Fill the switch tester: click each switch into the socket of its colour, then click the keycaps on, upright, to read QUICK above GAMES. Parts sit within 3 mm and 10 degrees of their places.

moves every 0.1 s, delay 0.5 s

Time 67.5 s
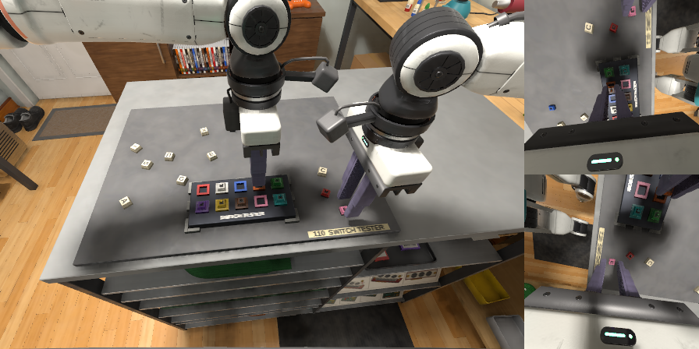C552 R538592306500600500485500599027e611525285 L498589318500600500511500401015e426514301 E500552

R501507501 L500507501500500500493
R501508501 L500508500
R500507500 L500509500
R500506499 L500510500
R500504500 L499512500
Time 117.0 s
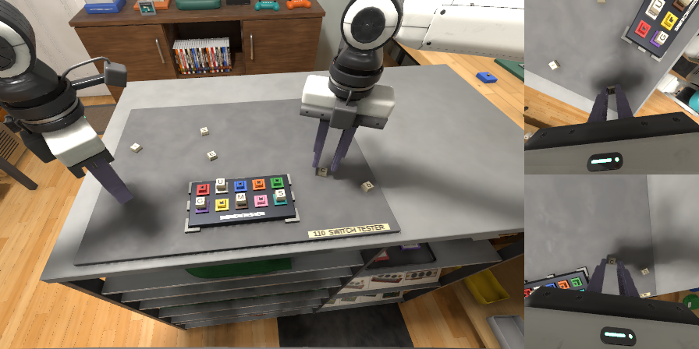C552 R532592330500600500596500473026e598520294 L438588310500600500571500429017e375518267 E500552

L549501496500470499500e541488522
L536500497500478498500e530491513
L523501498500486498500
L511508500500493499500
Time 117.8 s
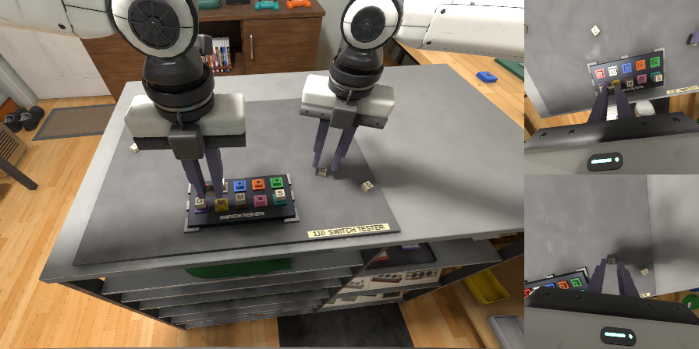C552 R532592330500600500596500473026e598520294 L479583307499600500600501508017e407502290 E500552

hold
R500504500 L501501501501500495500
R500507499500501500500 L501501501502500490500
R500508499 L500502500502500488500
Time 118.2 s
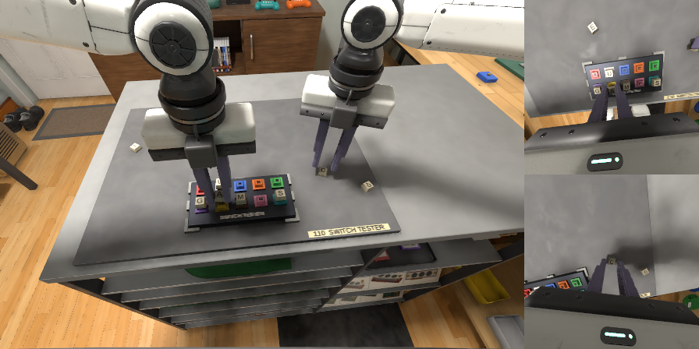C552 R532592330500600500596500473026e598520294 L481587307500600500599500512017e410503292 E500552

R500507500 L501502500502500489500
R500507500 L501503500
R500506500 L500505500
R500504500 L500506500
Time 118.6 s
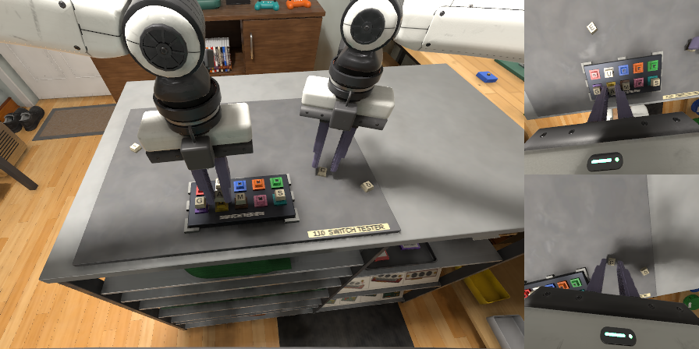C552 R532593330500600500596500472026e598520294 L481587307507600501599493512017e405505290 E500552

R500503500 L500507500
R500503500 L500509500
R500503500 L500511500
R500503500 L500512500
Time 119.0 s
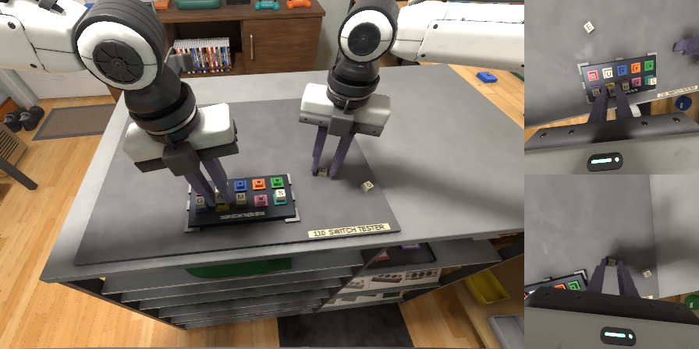C552 R532596330500600500596500472026e598522294 L482588307517599503598483511017e399508288 E500552

R500502501500500500493 L500512500499500500500
L500507500
R500501501500500500474 L500503500e501498500
L500500500
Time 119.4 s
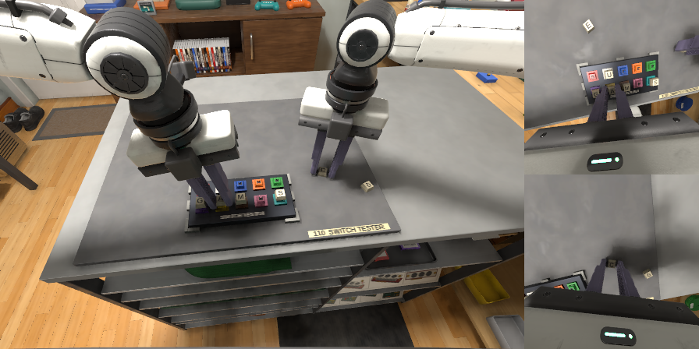C552 R532597330500600500596500472026e598522294 L482591307517599503598483511017e399509289 E500552

L500499501
hold
L500498501
hold
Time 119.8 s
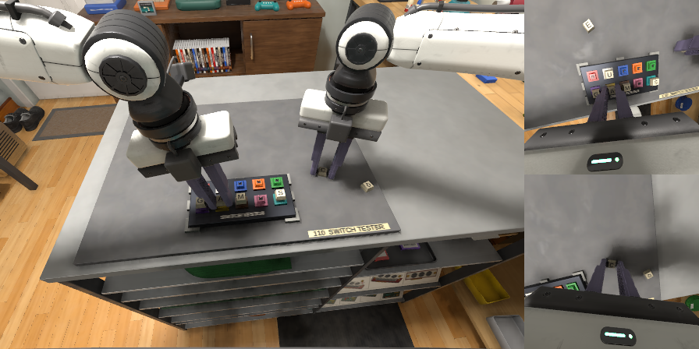C552 R532598330500600500596500472026e598523294 L482591307517598503598482511017e398510288 E500552

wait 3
L500498500500500500510
L500498500500500500509
hold
hold
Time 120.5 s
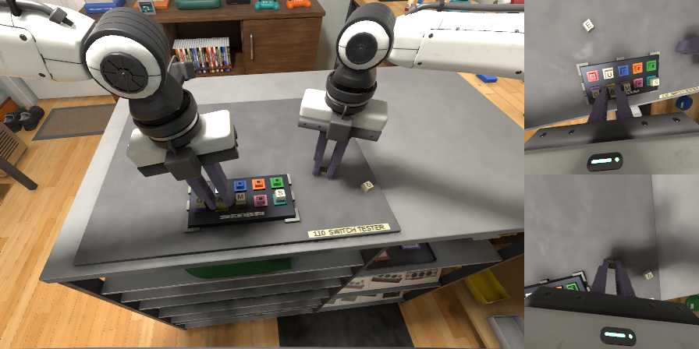C552 R532598330500600500596500472018e598523294 L482591307517599502598483511017e399509288 E500552

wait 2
L500496499
L500486499
L498481506500499500500
L495485518500497501500
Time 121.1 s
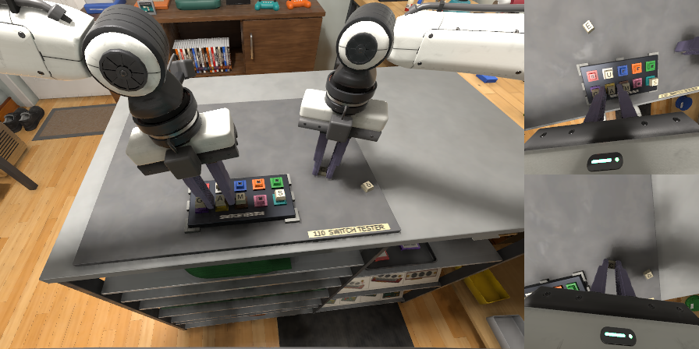C552 R532598330500600500596500472018e598523294 L482590307517599503598483511026e399509288 E500552

R500493501 L490492531499496503500
R500481501 L486497543499494504500e510499506
R493474498500498500500 L484499551499492505500e513500508
R481474493500494501500 L483500554499492505500e517502511
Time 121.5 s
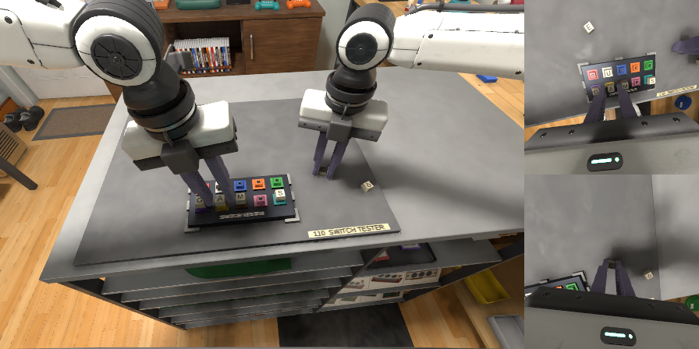C552 R532598330500600500596500472018e598523294 L482586307517599503598483511026e399507287 E500552

R466478488500488502500 L482501554499492505500
R452483485500483503500 L481501555500491505500
R446489482500482503500e465493513 L483503552500491505500
R447495483501483503500e465495511 L484506548499493505500
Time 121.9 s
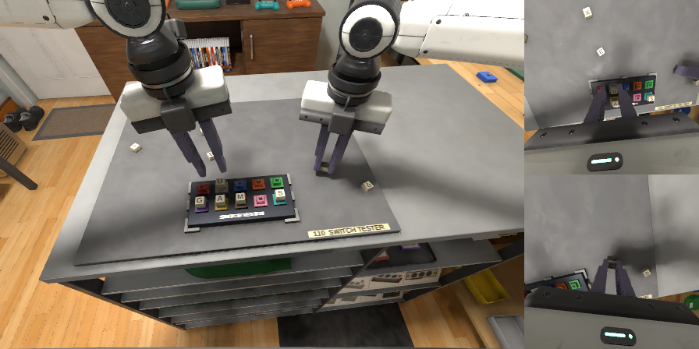C552 R532592330500600501596500472018e598521294 L477583322512599502597487519026e400507288 E500552

R457499486501486503500e472499508 L487510539500494504500
R471501490500490503500 L492514527500496503500
R484504494500494502500 L496516516501498502500
R494512498 L498516507
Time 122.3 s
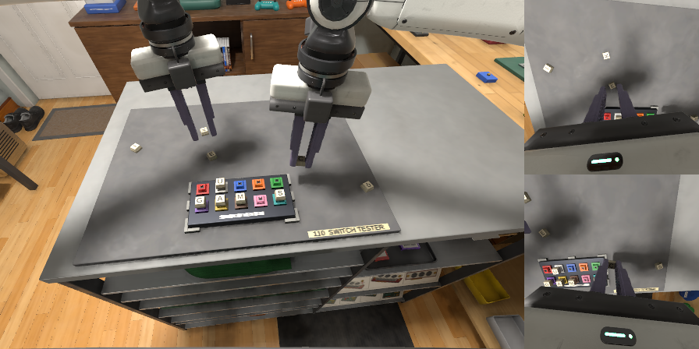C552 R512583323496600500600504495018e586516298 L468583348505600501594495533026e412510295 E500552

R498514499 L499512502
R500508500
hold
hold
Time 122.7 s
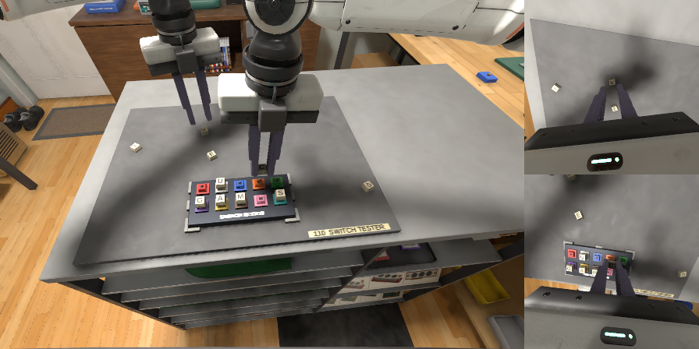C552 R499583318493600500599507511018e577516301 L464587360501600499592500539026e420514299 E500552

hold
R500502500 L501505500
R500505500 L502510500
R500507500 L502511500
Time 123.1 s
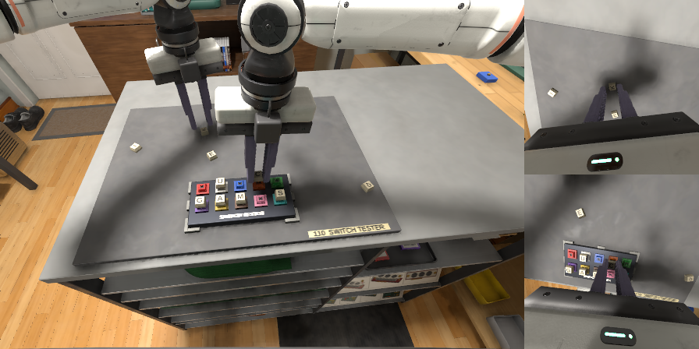C552 R498587318493600500599507512018e576518302 L464591361500600500592500539026e421517300 E500552

R500508500 L501509500
R500509500 L500507500
R500510500 L500505500
R500511500 L500504500
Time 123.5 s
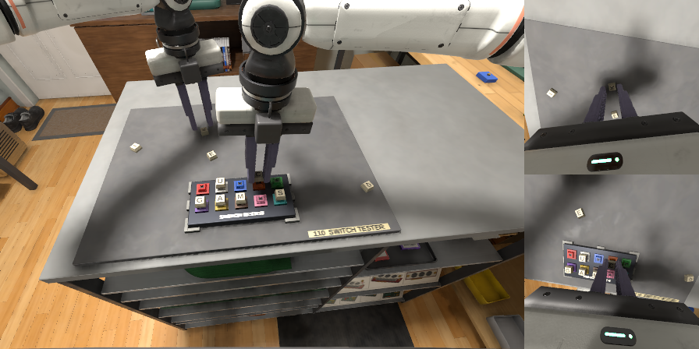C552 R498588318493600500599507512018e576518302 L464593361500600500592500539026e421517300 E500552

R501511500 L500504501500500500493
R501506500
R501502500 L500502501500500500474
R500499500 Le501497500
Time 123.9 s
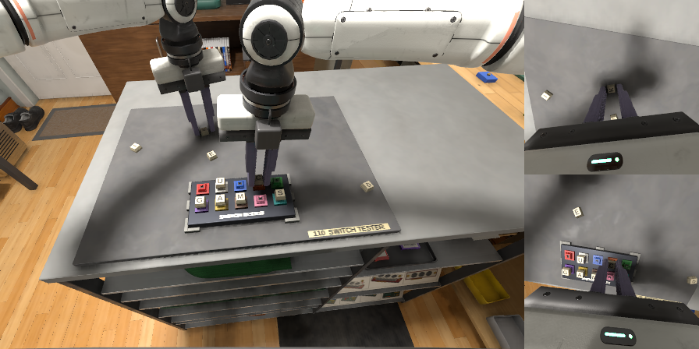C552 R498590319493600500599507512018e576520302 L465596361500600500592500539026e421519301 E500552

R500497500
hold
hold
hold
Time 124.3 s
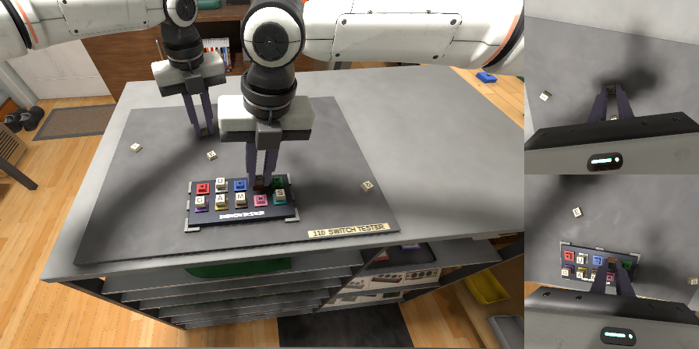C552 R498591319493600500599507512018e577520302 L465598361500600500592500539017e421520301 E500552

R500497500500500500510
R500497500500500500509
hold
hold
hold
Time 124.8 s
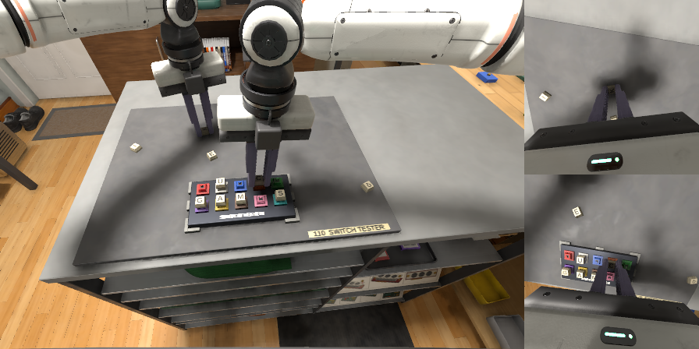C552 R498591318493600500599507511018e576520302 L465598361500600500592500539017e421519301 E500552

hold
R501497500 L500493500
R501488500 L500481500
R506483500500499500500 L504473496500505500500
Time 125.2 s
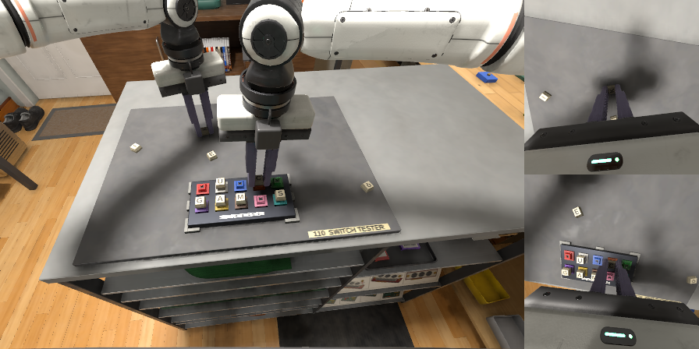C552 R498590318493600500599507511018e576520302 L465598361500600500592500539017e421519301 E500552

R517486500500497500500e514492495 L511474489500514499500
R531492501500494499500e525495492 L520478481500525499500
R544496501500492498500e536499488 L528483474500535498500
R552499501500491498500e540503485 L533489469500541498500
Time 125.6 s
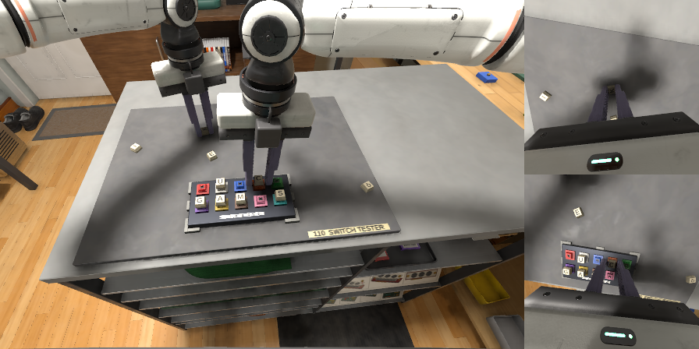C552 R498589318493600500599507512027e576520302 L465597361500600500592500539017e421519301 E500552

R555500502500490498500e542503481 L535495466499543497500e502496499
R555501502500490497500e540504479 L535499465499543497500e505498501
R555500501500490497500e538504477 L535500465498544498500e509502503
R553502501500490497500e534505476 L535501465498544498500e514504505
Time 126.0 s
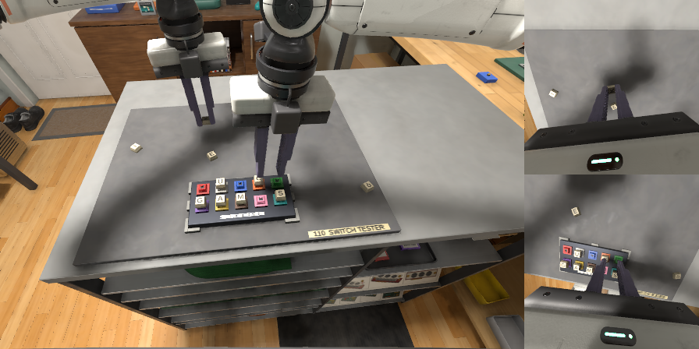C552 R506583319494600500598506516027e583517300 L469586357501600501598499519017e420513299 E500552

R549506502500491497500e530507477 L535500465498544498500e517504505
R539510502500493498500e522508481 L533500466498542498500e519504505
R527514501500495498500 L530500469498538498500e520503504
R515516500 L523501475498531499500
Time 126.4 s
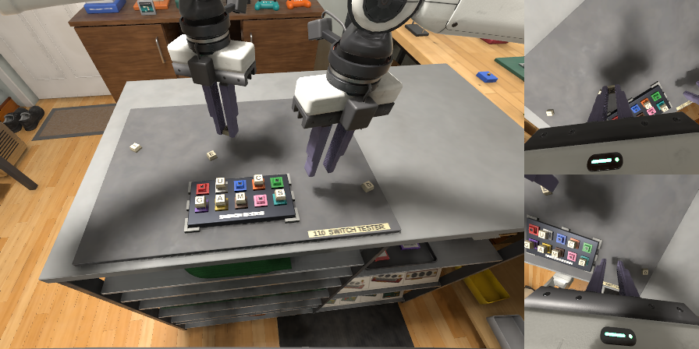C552 R529583320496600500595504530027e601518291 L484583343505600499590495457017e420511299 E500552

R505515500 L516500483498521499500
R501511501500500500500 L509504491499512500500
L503512497
L500514500
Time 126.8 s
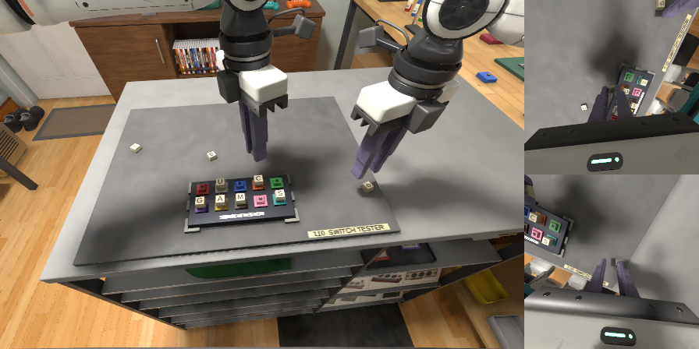C552 R549585320499600500590501543027e614521281 L499583328505600493545492411017e428513301 E500552

L500507500
hold
hold
R500505499 L500503501
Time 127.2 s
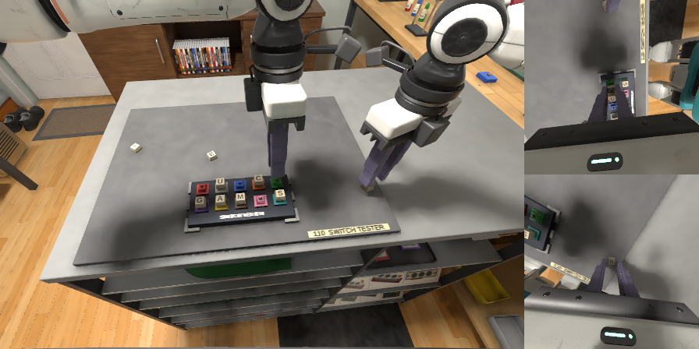C552 R553592320500600500589500545027e617524280 L507584319503599490512489401017e434514302 E500552

R499509498 L500506501
R500510499 L500508500
R500508500 L500508500
R500507500 L500509500
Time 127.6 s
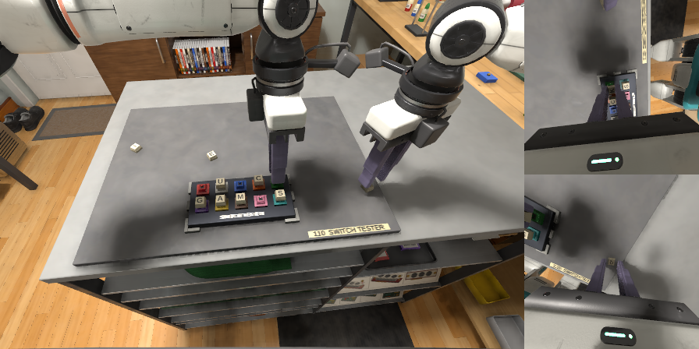C552 R553592320500600500589500545027e617524280 L507587319502599490511490401017e434516302 E500552

R500506500 L500511500
R500505500 L500513500
R500503501500500500493
R500502501 L500507500499501500500
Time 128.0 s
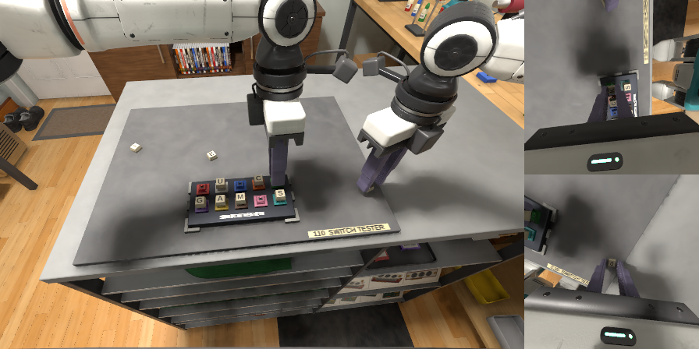C552 R553595320500600500589500545027e617525280 L507590319502599490512490401017e434517303 E500552

R500502501500500500474 L500503500
L500500500
L500498500
hold
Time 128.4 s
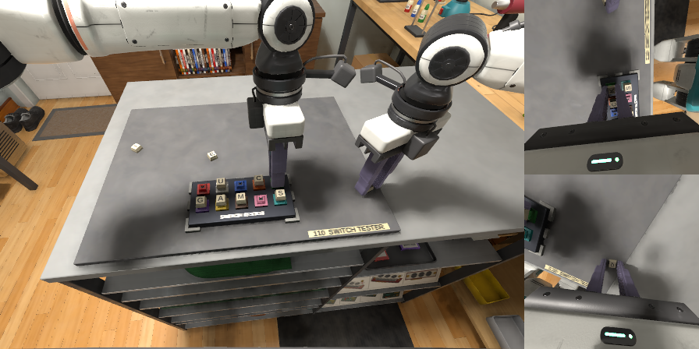C552 R553597320500600500589500545027e617526280 L507591320503599490512490401017e434518303 E500552

hold
L501498500500500500510
L501498500500500500509
hold
hold
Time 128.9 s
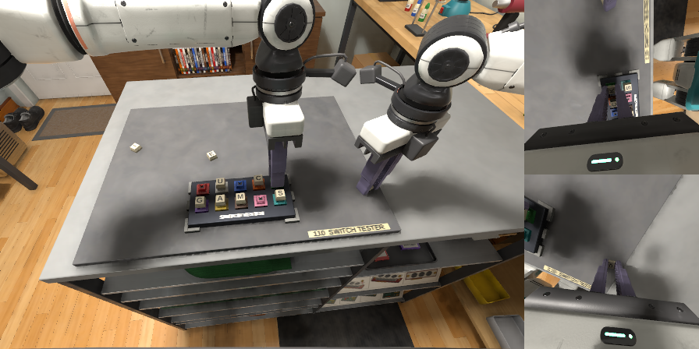C552 R553598320500600500589500545018e617527280 L507590319502599490511489401017e434518303 E500552

R500493500 L499495500e500495499
R500481500 L499487500e500490498
R495474500500495500500 L493483502500501500500
R486475499499487501500 L482485506501503500500
R474479499498476501500 L468491511501507500500
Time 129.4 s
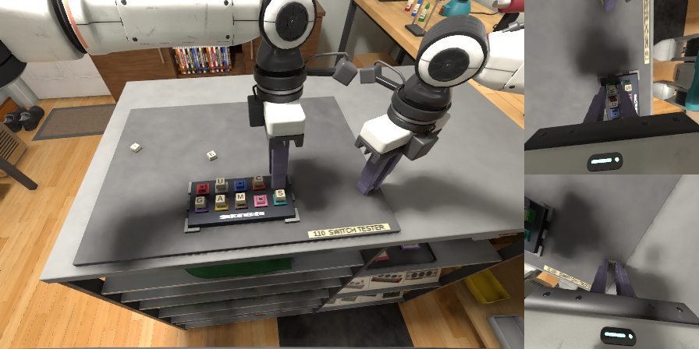C552 R553598320500600500589500545018e617527280 L507590320502599490511490401027e434518303 E500552

R464483498498466501500e476490520 L456497515501510500500
R458489497498460502500e472492522 L448500518502511500500
R456495497498458502500 L444500519502512501500
R455499497498457502500 L444500519502512501500e462501487
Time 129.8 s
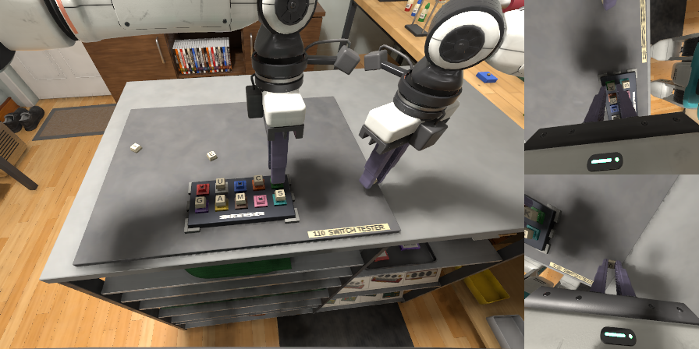C552 R552591320500600501588500547018e616524280 L506585320502599490510489401026e433515302 E500552

R456501497498457501500 L444501519502512500500e464501485
R456500497498457501500 L444500519502512500500
R456500497497457501500 L444500519502512501500
R457500497497457500500e453500515 L444500520502512501500
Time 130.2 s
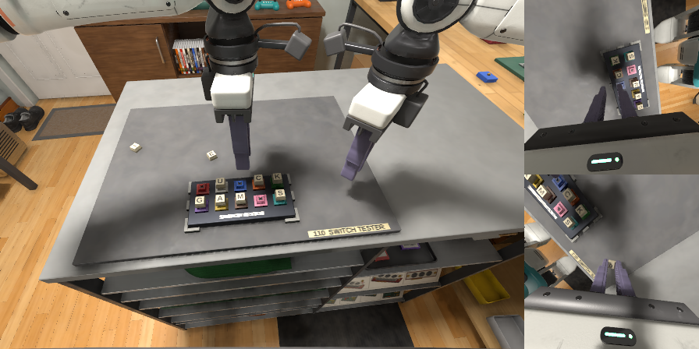C552 R538583319498600497557503582018e607520288 L488583326501600492497492400026e419515299 E500552

R457501497498457499500e450500512 L444500520503512500500
R457500498499457499500e449499508 L446502518502512500500
R457500498498457499500e448499504 L451505517502511500500
R457500499498457499500e448499500 L461509514502509500500
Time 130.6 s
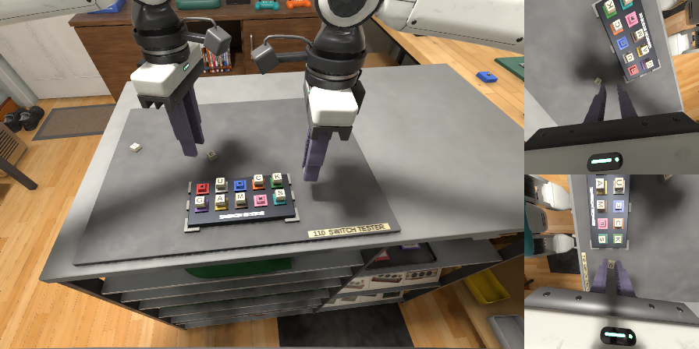C552 R519583317501600492496508600018e589521298 L464583334500600495479495402026e403516293 E500552

R457500499499457499500 L473514510502506500500
R459500499500459498500 L485516505
R462500500500462498500 L495515502500501501500
R470500501500470499500 L499511500
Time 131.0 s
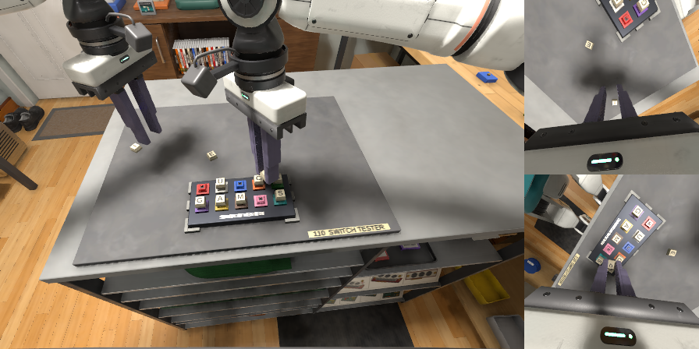C552 R500583316508599490436512576018e567521303 L440583343500600498462498408026e392519286 E500552

R479500501501479500500 L501505500
R488504500501488500500
R495512500
R500514500500499501500
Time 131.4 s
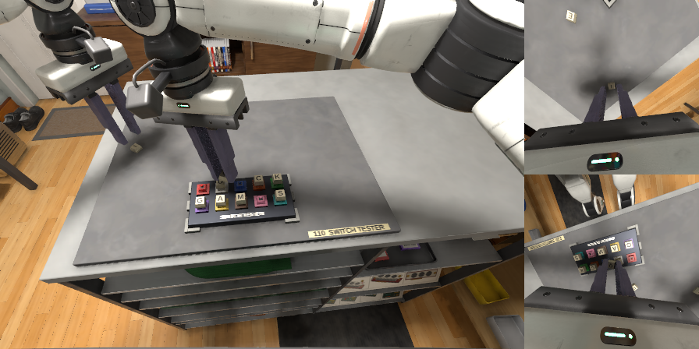C552 R481583315516599495404517523018e544521302 L427589347501600500453500412026e387523283 E500552

R501508500
hold
hold
hold
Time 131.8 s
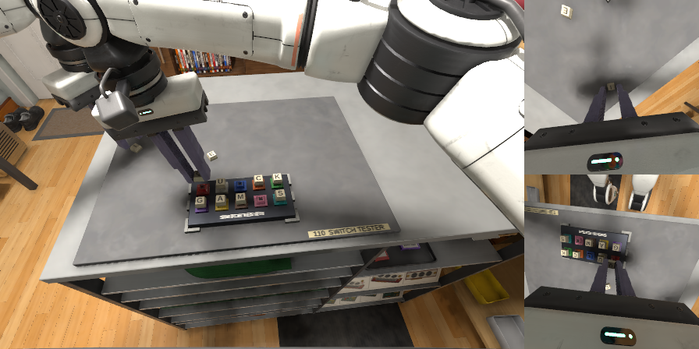C552 R471584315519598501402519490018e532522298 L427592347500600500453500412026e387524283 E500552

R500502501 L500505501
R499505502500501500500e499498499 L500510501
R499507502e499499499 L500511501
R500508501e499502500 L500509500
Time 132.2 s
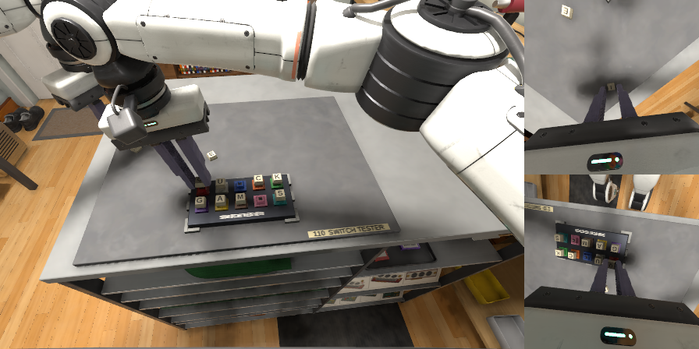C552 R471587315518598501402518489018e533524299 L427592347500600500453500412026e387524283 E500552

R500509500e500506501 L500507500e499500499
R500511500 L500505500
R500512500 L500504501
L499505501500500500493
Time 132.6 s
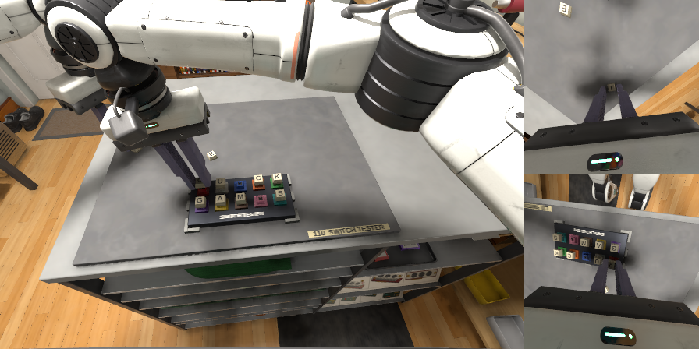C552 R471589316518598501402518489018e533523299 L427594347500600499453499412026e388524283 E500552

R499507500
R499502500 L500502501500500500474
R500500500
R500498500 L500501500
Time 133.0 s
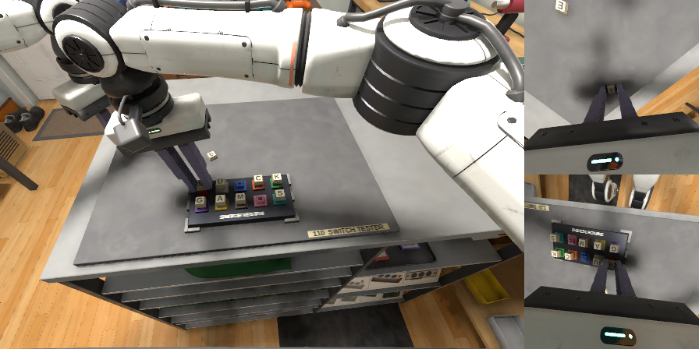C552 R471591316518598502402518490018e532525299 L427597347500600500453500412026e387525284 E500552

hold
hold
R499498500500500500510
R499498500500500500509
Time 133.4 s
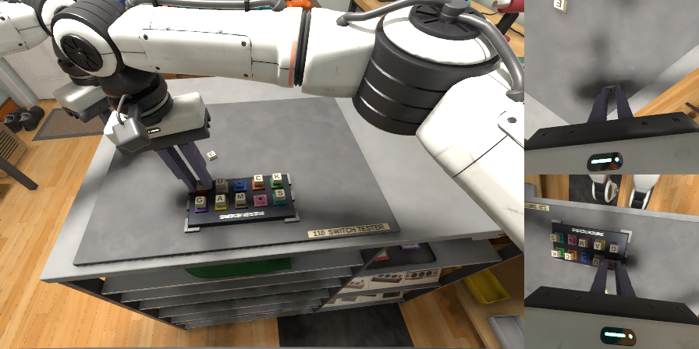C552 R471591316518598501402518489018e532525299 L427598347500600500453500412017e387526284 E500552

hold
R500498500
R500495500 L500494500
R500486500 L500481500
R507483500 L506472498500494500500
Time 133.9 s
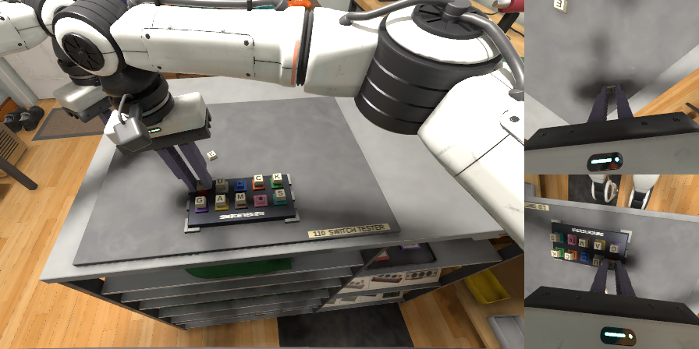C552 R471591316518598501402518489018e533525299 L427598347500600500453500412017e387526283 E500552

R519486500500500501500 L516473492500484500500
R533491500500500502500e539493510 L530479486500472500500e505486502
R546496500499500503500e554496511 L542483481500460499500e509485505
R554500500499500503500e561501509 L548488477500453499500e513488508
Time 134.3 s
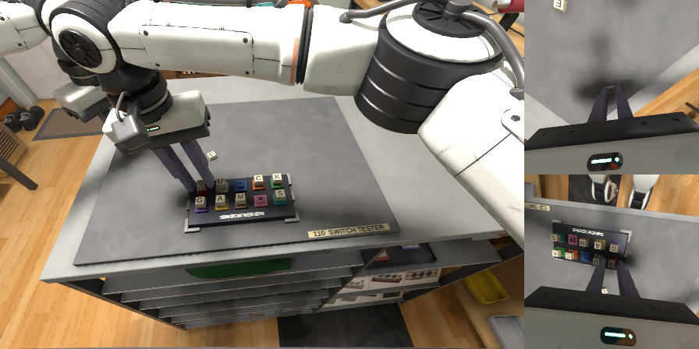C552 R471589316518598501402518489027e533524299 L427597347500600500453500412017e387525283 E500552

R556501499499500503500e563503504 L549495476500450500500e515489509
R556501499499500503500e563504498 L549499476500450500500
R556501499499500503500e560505493 L549500476500450499500
R556501500499500503500e558506488 L549500476500450499500
